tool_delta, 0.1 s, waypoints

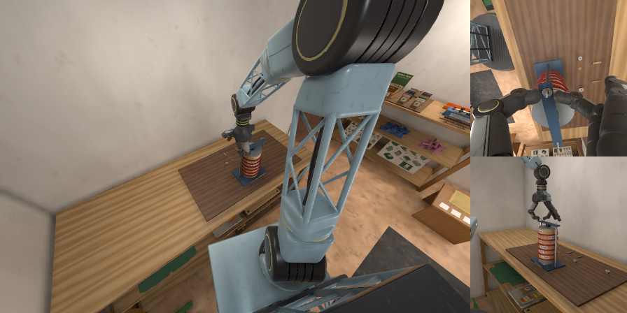R 33 608 593, 0 100 0, -37 0 93, 21, tips 0 -25 158, 30 109 169, 0 20 160, -30 109 169. Head -17 48. Camera 885, 0 74 67, 100 0 0

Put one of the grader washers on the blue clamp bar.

R504512483499500499502t500501500i500512491m500501500r500512491 E498501
